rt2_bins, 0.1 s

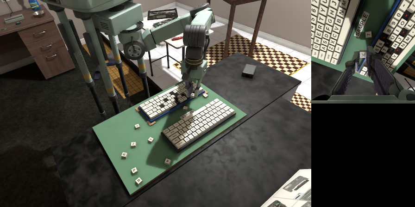R 630 -75 82, 0 0 -100, -99 -15 -1, 16. Base. Camera 949 -620 635, -51 51 -69, 77 63 -10

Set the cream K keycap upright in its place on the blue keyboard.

0 121 124 128 129 129 90 233 128 128 128
